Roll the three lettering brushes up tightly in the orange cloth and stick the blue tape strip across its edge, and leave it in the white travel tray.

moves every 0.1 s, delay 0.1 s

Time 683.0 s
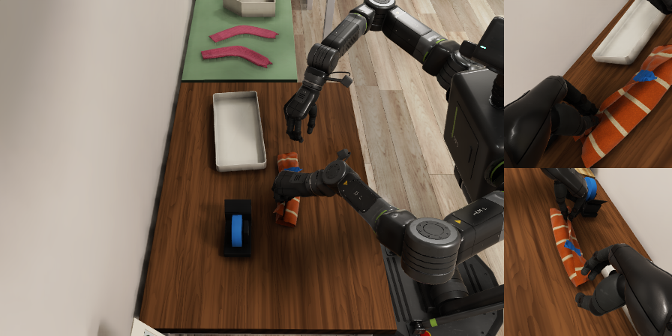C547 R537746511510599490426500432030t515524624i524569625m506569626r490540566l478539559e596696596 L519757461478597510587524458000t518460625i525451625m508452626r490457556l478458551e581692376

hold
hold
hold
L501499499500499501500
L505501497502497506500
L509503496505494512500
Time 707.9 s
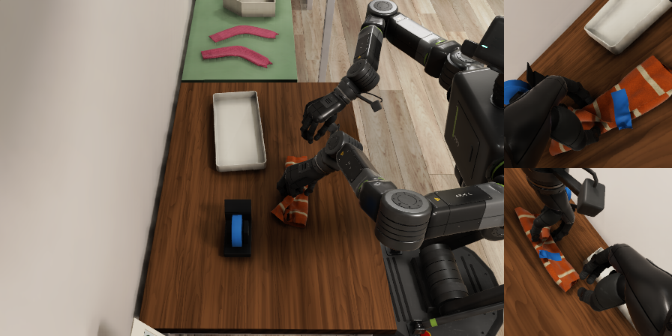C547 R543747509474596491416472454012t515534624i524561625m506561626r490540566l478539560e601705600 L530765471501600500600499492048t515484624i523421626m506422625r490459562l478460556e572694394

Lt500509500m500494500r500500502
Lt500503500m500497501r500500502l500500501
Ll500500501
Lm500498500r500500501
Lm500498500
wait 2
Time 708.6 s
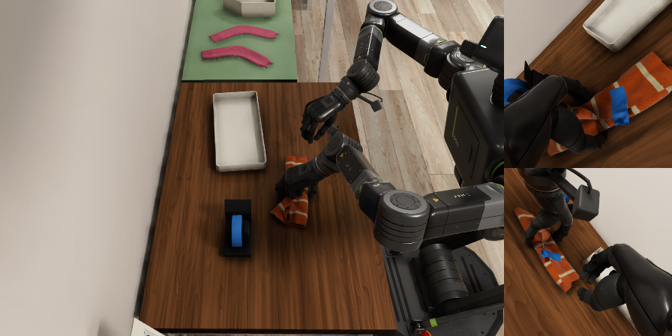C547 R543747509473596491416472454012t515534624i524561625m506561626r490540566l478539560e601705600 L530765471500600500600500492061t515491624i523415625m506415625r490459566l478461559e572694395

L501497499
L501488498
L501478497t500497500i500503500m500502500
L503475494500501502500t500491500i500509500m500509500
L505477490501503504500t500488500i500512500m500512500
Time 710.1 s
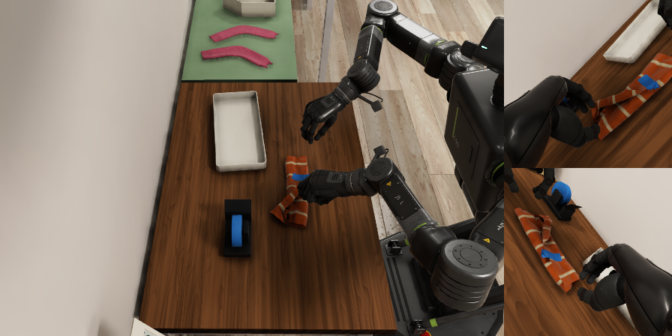C547 R543747509473596491416472454012t515534624i524561625m506561626r490540566l478539560e601705600 L538746452472595510590530467025t515473624i524433625m506434625r490459565l479461559e592691363

hold
Li500499500
R499499495500504498500e490495494 L502499496502501499500
R496501488500510494500 L503499490503503496500e513497488
R494502481501514490500 L504499485504504494500
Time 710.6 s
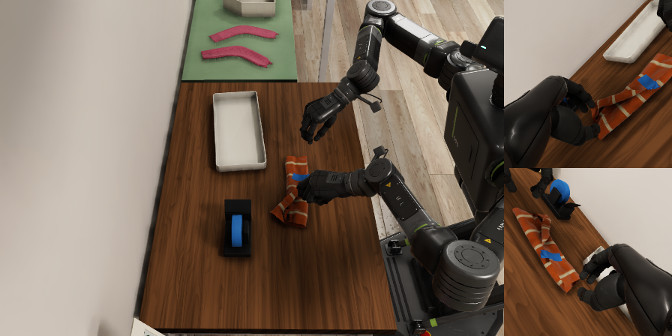C547 R543748507477597492412476459012t515534624i524561625m506561626r490540566l478539560e597704597 L539746450475596513590528466026t515474625i524432625m506433625r490459566l479461559e594690360

R493503479501516489500 L504498484504505494500
R493504480501516489500 L504500488504504495500
R494503481501516489500 L502498494
R494502481501516489500
R493503481501515489500
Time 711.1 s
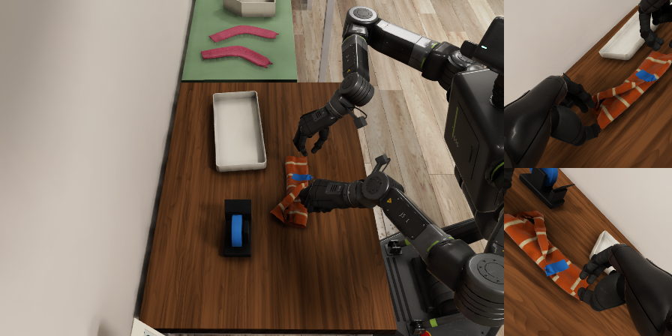C547 R539750496496600498401496487012t515534624i524561625m506561626r490540566l478539560e579701579 L540746445482597519590524463026t515474625i524432625m506433625r490459566l479461559e601690355

R493504481501515489500
R494504482501515489500
R495505483500514490500
R496507485500512493500
R497511487501508495500e491502481
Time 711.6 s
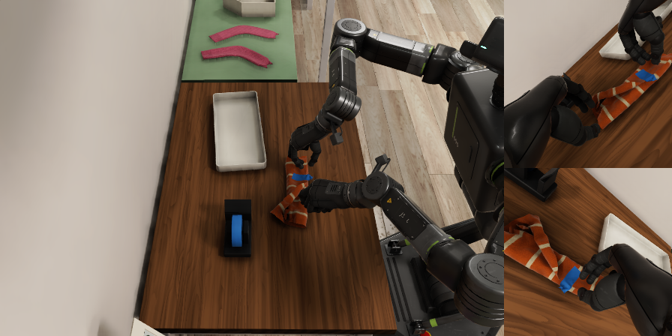C547 R536753487515599497402515513012t515534624i524561625m506561626r490540566l478539560e570701563 L540746445482597519590524463026t515474625i524432625m506433625r490459566l479461559e601690355

R499515490e494504486
R500515493e496507492
R501514496e498508496
R501510499
hold
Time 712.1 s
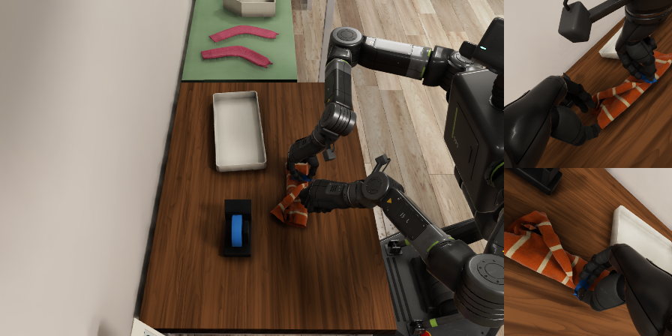C547 R536761483517599498403517516012t515534624i524561625m506561626r490540566l478539560e568704558 L540746445482597519590524463026t515474625i524432625m506433625r490459566l479461559e601690355

hold
L501499501
hold
hold
hold
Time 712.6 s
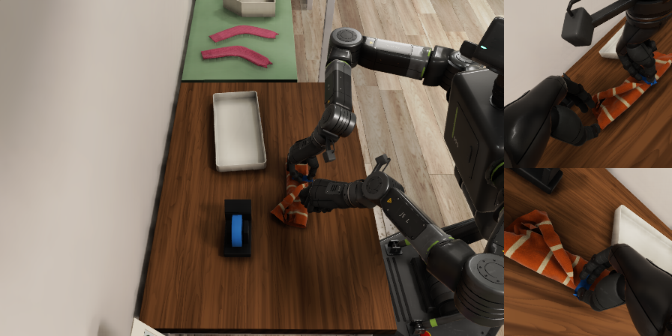C547 R536761483517599498403517516012t515534624i524561625m506561626r490540566l478539560e568704558 L540746445482597519590524463026t515474625i524432625m506433625r490459566l479461559e601690355

R501499502 L501498502
hold
hold
L501499501
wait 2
R501501501
R501503501
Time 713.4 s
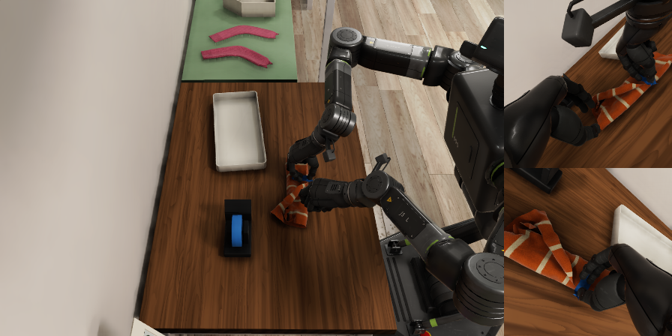C547 R536761483517599498403517516012t515534624i524561625m506561626r490540566l478539560e568705559 L540746446482597519590524463026t515474625i524432625m506433625r490459566l479461559e600690355

R501505500
R501505500
R501499501
hold
hold
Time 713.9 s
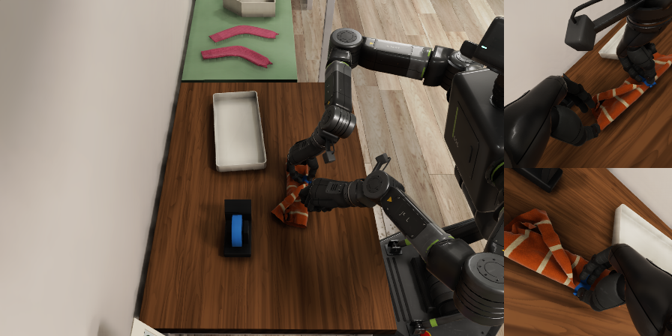C547 R536762483517599498403517516011t515533624i524560625m506560625r490540566l478539560e568705559 L540746446482597519590524463026t515474625i524432625m506433625r490459566l479461559e600690355

hold
hold
Rm500501500
hold
hold
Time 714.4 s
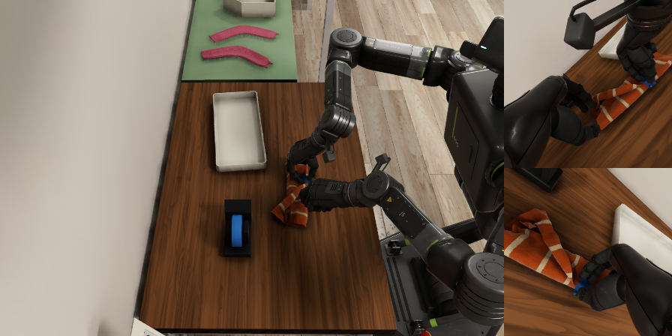C547 R536762483517599498403517516012t515533624i524560625m506560625r490540566l478539560e568705559 L540746446482597519590524463026t515474625i524432625m506433625r490459566l479461559e600690355

hold
hold
R499500501
R497500501
R497501501
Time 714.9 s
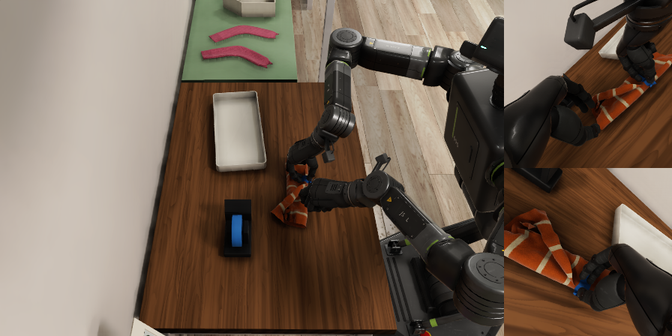C547 R535762483517599498403517516012t515533624i524560625m506560625r490540566l478539560e568705559 L540746446482597519590524463026t515474625i524432625m506433625r490459566l479461559e600690355

R497501501i500501501
R497500501
R497500502
R496501502i500503501m500501501
R496501502
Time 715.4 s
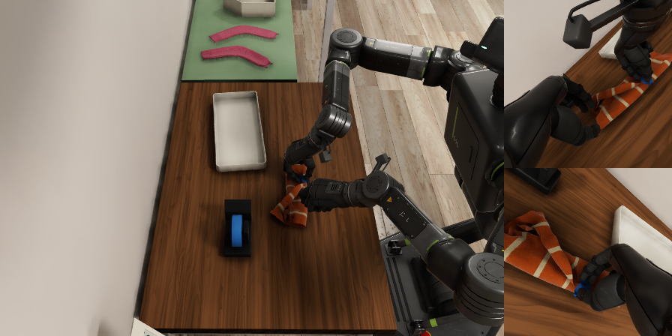C547 R533762484517599498403517516011t515533624i523558625m506560625r490540566l478539560e568705559 L540746446482597519590524463026t515474625i524432625m506433625r490459566l479461559e600690355

R497501501i501504501
R498501501i501505501
hold
hold
R500501501i501506501
hold
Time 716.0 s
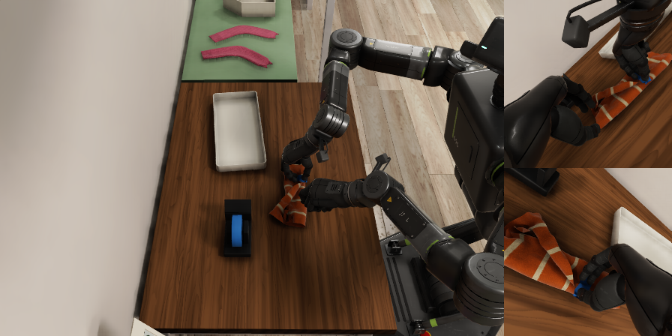C547 R532762484517599498403517516011t515533624i523559625m506560625r490540566l478539560e568706558 L540746446482597519590524463026t515474625i524432625m506433625r490459566l479461559e600690356

R500501501500500501500i501506502
R499501502500500503500
R498501502500500505500m500502500
R498501502501500506500
R498501502501500506500
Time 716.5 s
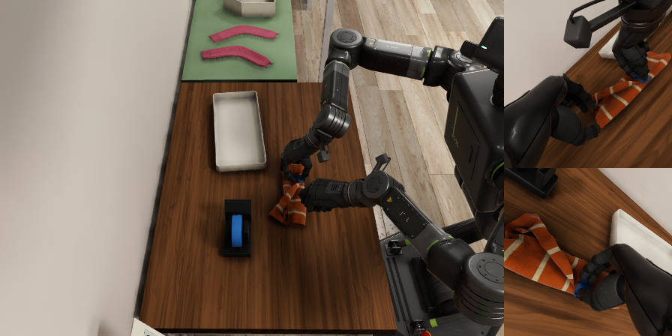C547 R531762484512599498402512516012t515533624i523560626m506561625r490540566l478539560e568706559 L540746446482597519590524463026t515474625i524432625m506433625r490459566l479461559e600690356

R498501501501501505500i501506501
R498501501501501505500
R498501501501500506500
R499501502501500506500i501504501m500499500
R500501502501500506500
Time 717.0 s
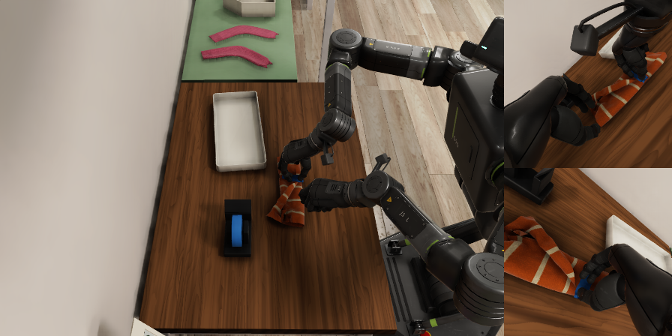C547 R529762484501600499401501516013t515533624i524562626m506562625r490540566l478539560e568706559 L540746446482597519590524463026t515474625i524432625m506433625r490459566l479461559e600690355

R501501501501500507500i501503501
R502501501501500508500i501502501
R502501500501500507500t500499500
R502501501502500507500i500499500
R502502501502500507500t500499501i499497499
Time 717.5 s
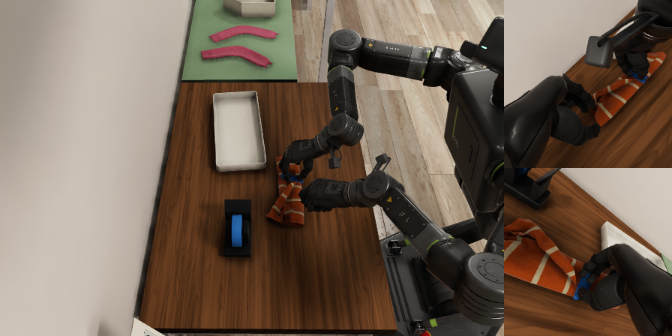C547 R529762484489599501402489516014t515533624i525564627m506561625r490540566l478539560e567707558 L540746446482597519590524463026t515474625i524432625m506433625r490459566l479461559e600690355

R502502501501500507500
R501502501501500506500i499498499
R501502501
R501501501
hold
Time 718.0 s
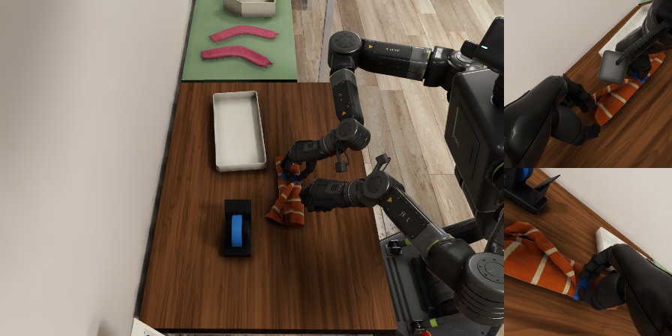C547 R529762484480598503403480516012t515534624i524561625m506561625r490540566l478539560e567707558 L540746446482597519590524463026t515474625i524432625m506433625r490459566l479461559e600690356

R500501501500500501500
hold
Rt500498500
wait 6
R501502501
hold
hold
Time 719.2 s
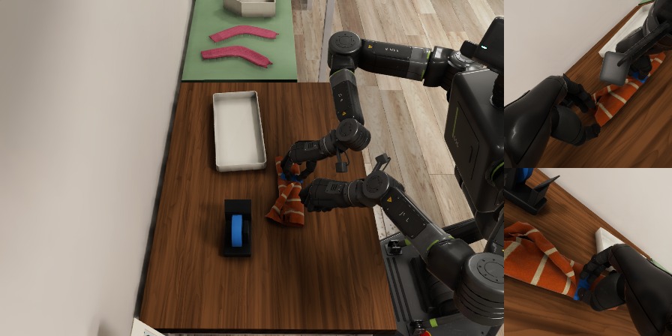C547 R529762484479598503403479516012t515533624i524561625m506561625r490540566l478539560e567707558 L540746446482597519590524463026t515474625i524432625m506433625r490459566l479461559e600690355

hold
R500496501t500498501
R500493501
R500491501500501497500
R500490501499501494500t500501500
R500489500499500493500
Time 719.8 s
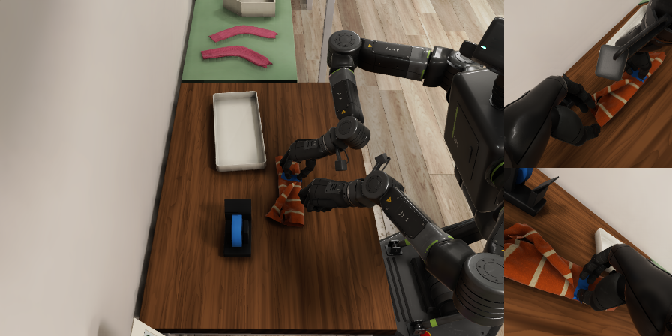C547 R529760485483598503403482517014t515532625i524561625m506561625r490540566l478539560e567706558 L540746446482597519590524463026t515474625i524432625m506433625r490459566l479461559e600690355

R500489500499500494500
R500493501499500496500
hold
hold
hold
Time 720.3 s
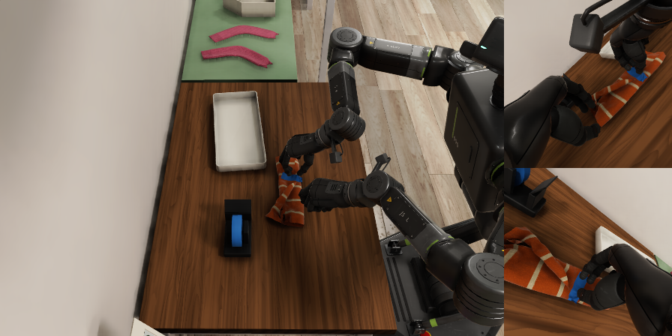C547 R529757485490600502402490517013t515533625i524561625m506561625r490540566l478539560e568704559 L540746446482597519590524463026t515474625i524432625m506433625r490459566l479461559e600690355

R506499500499498494500
R511499499498495488500
R512499499498494486500
R512501499498494486500e502498505
R508504499499496490500
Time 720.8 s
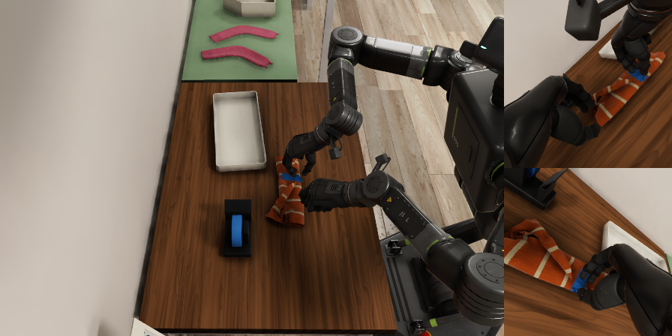C547 R533757484506600499401506510013t515533625i524561625m506561625r490540566l478539560e568704561 L540746446482597519590524463026t515474625i524432625m506433625r490459566l479461559e600690355

R505506500
R503509500500500498500
R501510501
hold
R501501501
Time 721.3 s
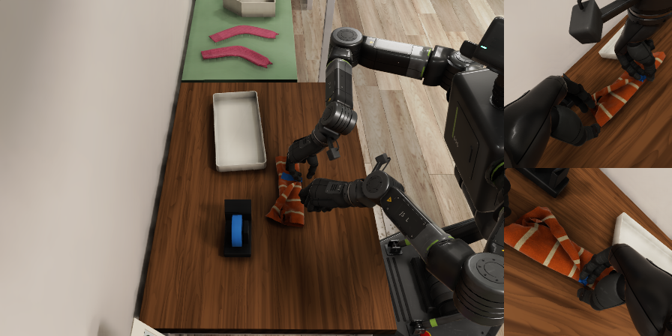C547 R535761484514599499401514508013t515533625i524561625m506561625r490540566l478539560e568706561 L540746446482597519590524463026t515474625i524432625m506433625r490459566l479461559e600690355

hold
hold
hold
R501500500
R501501500
R501502501
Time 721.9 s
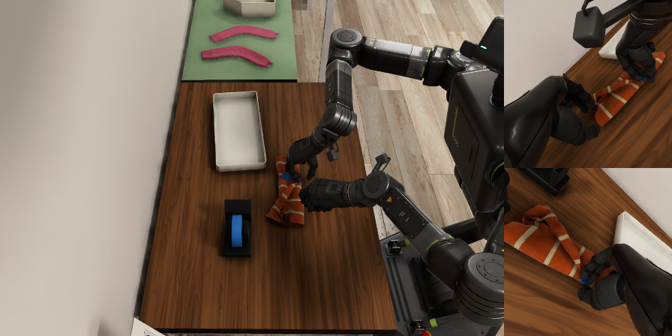C547 R535762484514599499401514508013t515533625i524561625m506561625r490540566l478539560e568706561 L540746446482597519590524463026t515474625i524432625m506433625r490459566l479461559e600690355

R501502501
R501502501
hold
R499501501
R497501501
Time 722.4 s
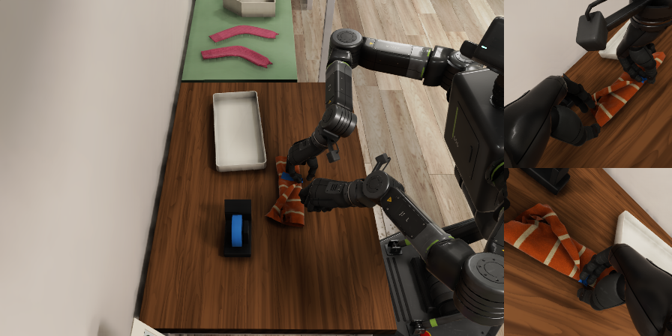C547 R535763484514599499401514508012t515533625i523559625m506560625r490540566l478539560e568707561 L540746446482597519590524463026t515474625i524432625m506433625r490459566l479461559e600690355

R496501501m500501501
R497501501i501502501
R497502501
R496502501i501503501
Ri501504501m500503501
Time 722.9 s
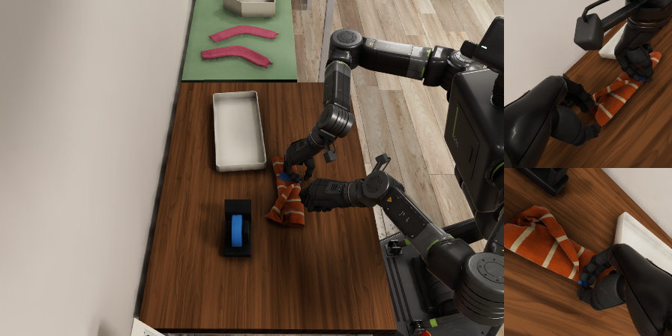C547 R533763484513599499401513508010t515533625i523557624m506558625r490540566l478539560e568707560 L540746446482597519590524463026t515474625i524432625m506433625r490459566l479461559e600690356

Ri501505502m500504502
Ri501506502
Ri501507502
R501499501500500500500m500504502
R500496501i501507502
R500492501m501503501
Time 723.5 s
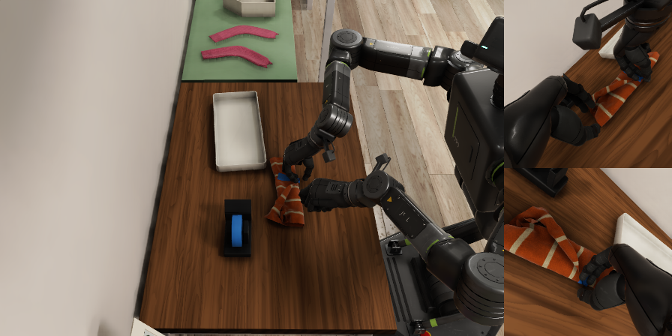C547 R533762484513599499401513508013t515533625i524561626m506561626r490540566l478539560e568707560 L540746446482597519590524463026t515474625i524432625m506433625r490459566l479461559e600690356

R500490500500500503500m500501500
R500491500500500508500i500498499m500499498
R499494501501500511500i499496499m500498499
R497495501501500511500m500498499
R496496501501500512500
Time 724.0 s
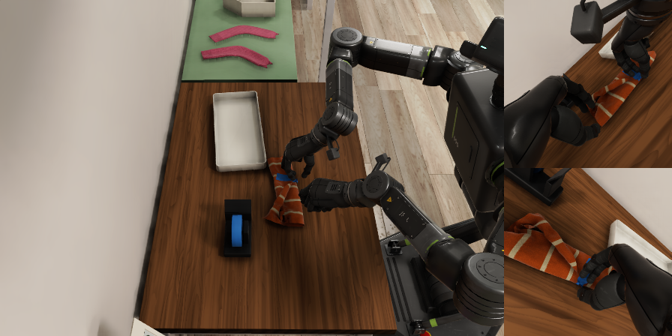C547 R531759484502600500400502508014t515533625i524562626m506562626r490540566l478539560e569706561 L540746446482597519590524463026t515474625i524432625m506433625r490459566l479461559e600690355

R497496501501500512500
R498497501501500512500
R497497501501500512500
R499498500500499508500
hold
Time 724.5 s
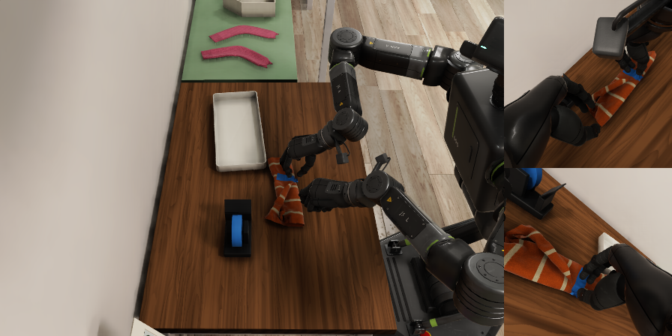C547 R528758484481598502402481507013t515533625i523561626m506561625r490540566l478539560e569706561 L540746446482597519590524463026t515474625i524432625m506433625r490459566l479461559e600690355

R501499501500500501500
Re500496499
hold
hold
hold
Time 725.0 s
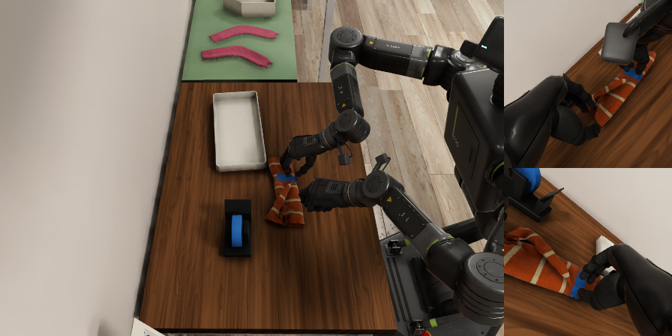C547 R528757484479598501402479507013t515533625i523561626m506561625r490540566l478539560e569705561 L540746446482597519590524463026t515474625i524432625m506433625r490459566l479461559e600690355

hold
hold
hold
R501489505
R501480511500499500500
R502480515500494498500
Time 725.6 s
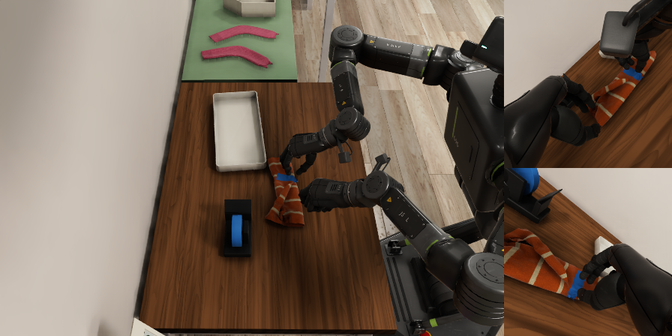C547 R528754486479598501402479506013t515533625i523561626m506561625r490540566l478539560e570703563 L540746446482597519590524463026t515474625i524432625m506433625r490459566l479461559e600690355

R504487516499489496500
R505493517499486495500
R505495518498484495500 L499499502499501499500
R506495518498484495500 L493497505495504495500
R506495519499484495500 L486495508491508491500
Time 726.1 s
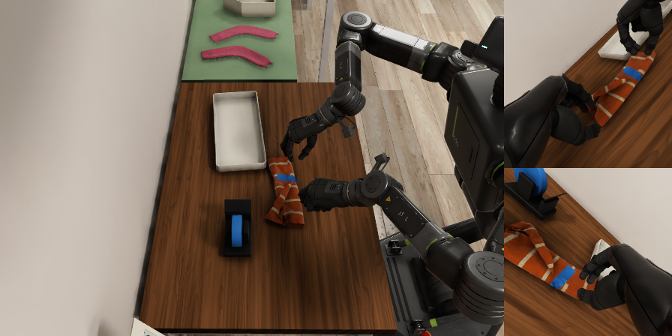C547 R531750495488599495402487482013t515533625i523561626m506561625r490540566l478539560e579702579 L539746446485598516589520460026t515474625i524432625m506433625r490459566l479461559e599688357

R506495519499484495500e522496526 L482493511489511489500
R505495518498484495500e522497525 L482493512488511489500
R506495518498484495500e521498521 L483495512488511489500
R506495518498484495500 L483497511489510489500
R506494517499484495500 L483498512490509490500
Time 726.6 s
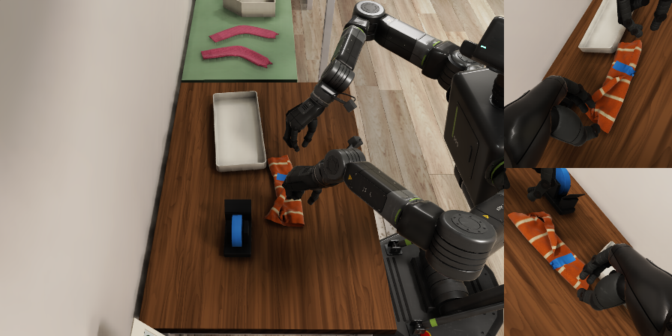C547 R534747504499600491411495454013t515533625i523561626m506561625r490540566l478539560e591701592 L529743452507600496581492442026t515474625i524432625m506433625r490459566l479461559e587678374

R506496517499484495500 L484502512491508491500
R505495517499484495500 L483505513493507492500
R505496516499485496500 L483508514494505494500
R504497509499490497500 L484510515494504495500
L484512514494504495500
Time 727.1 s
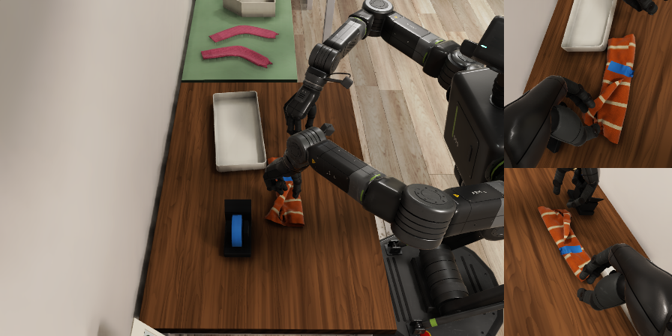C547 R536746512509599490426500433013t515533625i523561626m506561625r490540566l478539560e597702597 L521747459520596481571472435026t515474625i524432625m506433625r490459566l479461559e576682391

R501499500500499500500 L484513514495504494500
R501499499 L485512513495504494500
L491507508
hold
hold
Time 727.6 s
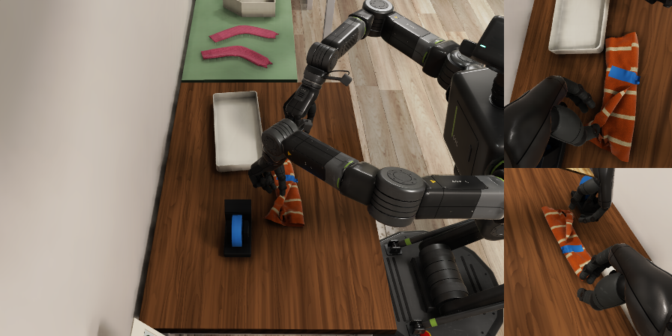C547 R536746513510599490427500432013t515533625i523561626m506561625r490540566l478539560e597702597 L515752464527593473565462434026t515474625i524432625m506432625r490459566l479461559e571688405

hold
hold
hold
hold
R501499498 L501499499
hold
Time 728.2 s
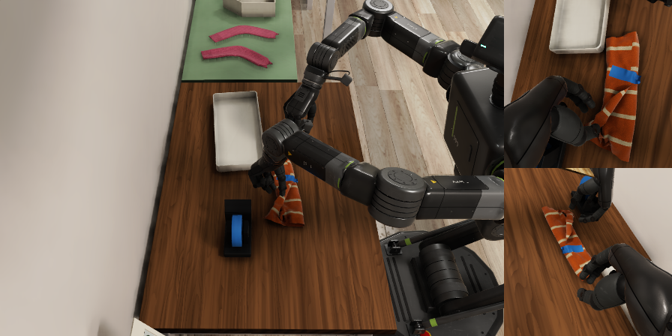C547 R536746512510599490426500432013t515533625i523561626m506561625r490540566l478539560e597702597 L515752464526593473565463434026t515474625i524432625m506432625r490459566l479461559e571688404

hold
hold
L501508495499499499500
L501517491498498498500
L501520491498497498500e498508501
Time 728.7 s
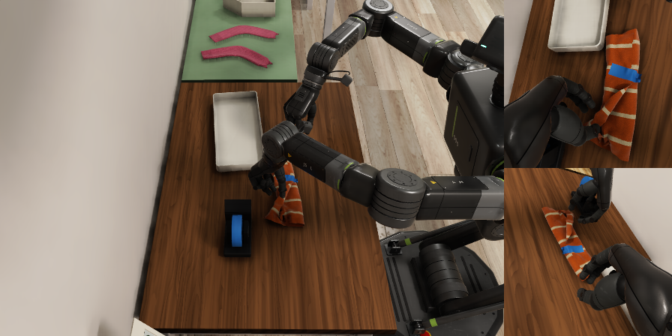C547 R537746512510599490426500432013t515533625i523561626m506561625r490540566l478539560e597702597 L515756462528592472566461436026t515474625i524432625m506432625r490459566l479461559e571690404

L500517494e498506502
L501514497
L502511499500500500500t500496500i500503500m500503500
L502506499t500494500i500505500m500505500
Lt500494500
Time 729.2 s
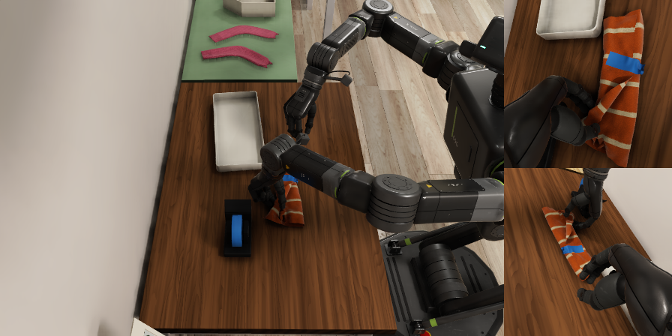C547 R537746512510599490426500432013t515533625i523561626m506561625r490540566l478539560e596702597 L515763461530591472566459437021t515471625i524435625m506435625r490459566l479461559e570693404

L500498499t500494500i500505500m500505500
L501497499t500494500i500505500m500505500
L501496499t500495500i500505500m500505500
L501496499t500494500i500505500m500505500
L501497499t500494500i500505500m500505500
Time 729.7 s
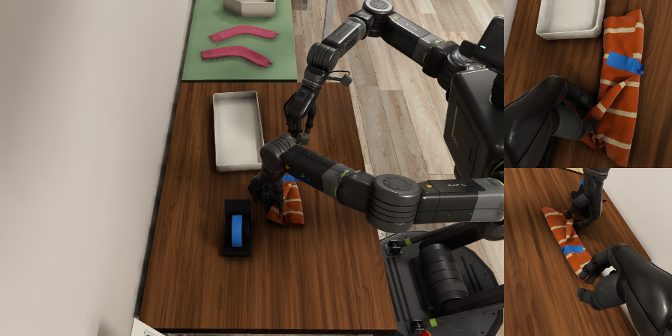C547 R537746512510599490426500432013t515533625i523561626m506561625r490540566l478539560e596702597 L515762461530591472566459437006t515463625i524442626m506442625r490459566l479461559e570692404

L501497499t500494500i500505500m500505500
L501497499t500493500i500506500m500505500
L501497499i500506500m500505500
Lt500494499i500507499m500506500
Li499507498m500507499
